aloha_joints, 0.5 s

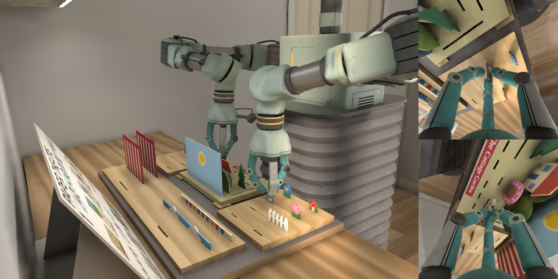R joints 98 23 -100 125 -123 97 -108, 388 -60 89, 9 0 -100, 100 0 9, 2, tips 0 -10 147, 7 5 146, -7 5 146. L joints 104 41 -113 124 -114 87 -125, 407 179 69, 0 0 -100, -100 0 0, 15, tips 0 15 147, 14 -8 147, -14 -8 147. Torso joints 355. Base. Camera 878 736 408, -47 -83 -28, -86 50 -4
[1.807, 0.721, -1.965, 2.159, -1.996, 1.513, -2.182, 0.11, 0.000, 0.015, 0.147, 0.014, -0.008, 0.147, -0.014, -0.008, 0.147, 1.712, 0.409, -1.748, 2.187, -2.148, 1.701, -1.883, 0.01, 0.000, -0.010, 0.147, 0.007, 0.005, 0.146, -0.007, 0.005, 0.146, 0.355, 0.000, 0.000, 0.000]

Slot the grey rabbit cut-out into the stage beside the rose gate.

[1.807, 0.718, -1.964, 2.159, -1.996, 1.514, -2.180, 0.11, 0.000, 0.015, 0.147, 0.014, -0.008, 0.147, -0.013, -0.008, 0.147, 1.681, 0.442, -1.745, 2.217, -2.175, 1.660, -1.877, 0.00, 0.000, -0.004, 0.144, 0.001, 0.001, 0.143, -0.001, 0.001, 0.143, 0.355, 0.000, 0.000, 0.000]
